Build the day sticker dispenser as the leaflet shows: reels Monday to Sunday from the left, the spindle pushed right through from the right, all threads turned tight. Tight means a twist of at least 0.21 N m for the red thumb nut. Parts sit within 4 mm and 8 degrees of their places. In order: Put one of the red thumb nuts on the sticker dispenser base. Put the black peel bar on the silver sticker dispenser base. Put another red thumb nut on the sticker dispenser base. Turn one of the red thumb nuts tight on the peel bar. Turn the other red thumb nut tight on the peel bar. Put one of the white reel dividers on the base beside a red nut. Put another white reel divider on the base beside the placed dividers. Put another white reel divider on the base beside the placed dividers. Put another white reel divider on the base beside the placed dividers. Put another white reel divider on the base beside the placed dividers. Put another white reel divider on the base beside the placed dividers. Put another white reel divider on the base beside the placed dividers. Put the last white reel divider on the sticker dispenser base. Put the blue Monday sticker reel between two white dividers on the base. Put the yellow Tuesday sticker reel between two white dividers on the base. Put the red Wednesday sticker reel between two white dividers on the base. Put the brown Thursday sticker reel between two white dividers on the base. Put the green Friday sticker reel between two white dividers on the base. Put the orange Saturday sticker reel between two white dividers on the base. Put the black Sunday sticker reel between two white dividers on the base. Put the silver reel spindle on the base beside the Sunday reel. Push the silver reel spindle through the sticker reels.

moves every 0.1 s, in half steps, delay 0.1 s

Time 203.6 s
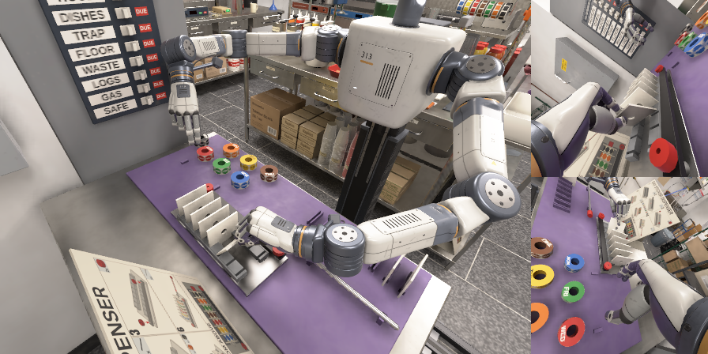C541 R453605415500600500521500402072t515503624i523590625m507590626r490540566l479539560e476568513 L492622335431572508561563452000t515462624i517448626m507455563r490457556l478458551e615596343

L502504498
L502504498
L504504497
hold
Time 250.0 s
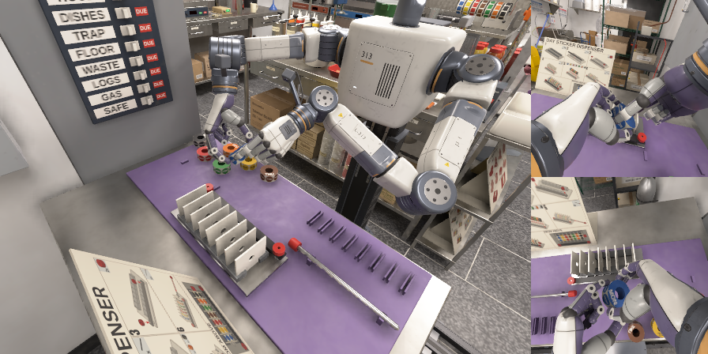C541 R488596380559574468420550467065t514507624i523586625m506587625r490542557l478541551e475567486 L491596380424564509528521593034t515487625i514421626m506456567r491460559l479460553e598606358

Rt501498500r500499507l501499505 Li502513498m500500497r499499498l500499498
R491490506r500499505
R474468515r500499504l500500503
R465458529501494504500r500500502l500500502 L501500492499502494500m500499499r500499499l500499499
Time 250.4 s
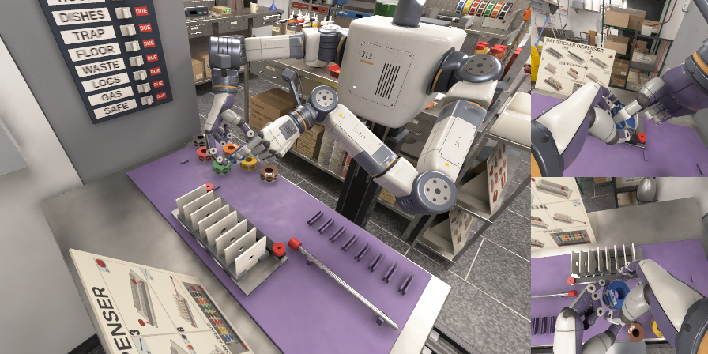C541 R487594381559574468420550467073t515503624i524590625m506591625r490540564l478540557e475566487 L491596380424564509528521593034t515487625i515421625m506456564r490459557l479459551e598607358

R469470542498482513500r500500502 L499502474496506487500
R482496548499472518500l501500501 L502504453494510477500
R498518543498468521500l501500501 L501508441491514471500t501486498r500498499e513456461
R509530539498468521500 L502510435490516467500
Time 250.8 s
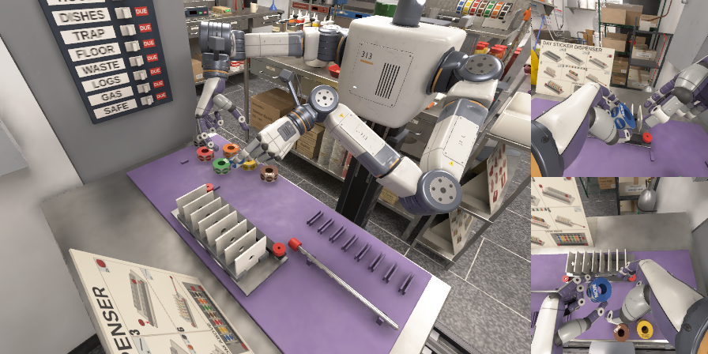C541 R482590390556579475421542456073t515503624i524590625m506591625r490540566l478540558e474565494 L492597374432572510535521591035t514487625i515421625m506455563r490459556l478459551e599601353

R513534538498468521500e500506545 L502510431490516465500
R513532538498468521500l500499501 L502508433490516465500
R513534538498466523500 L502508433490516465500
R513536538498466523500 L502510433490516465500
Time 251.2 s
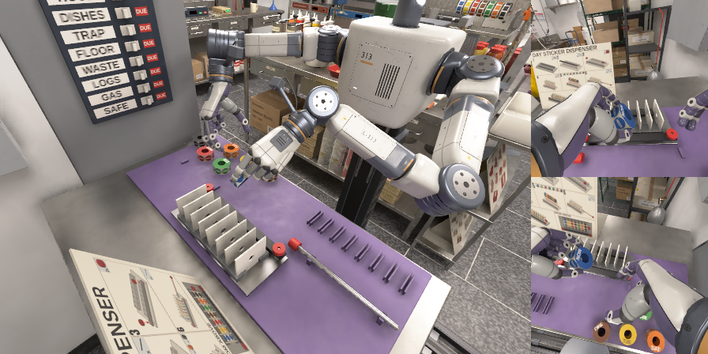C541 R484597398548586485427530438073t515503624i524590625m506591625r490540566l479539559e474567503 L493599361452587511550517585035t515487624i515421625m506455563r490457556l478459551e600592347

R513536538498468521500 L502510433488514466500
R513534540498468521500 L500510433488516466500
R513534540498468521500 L500510435490516467500
R513534540498466521500 L500512435490516467500
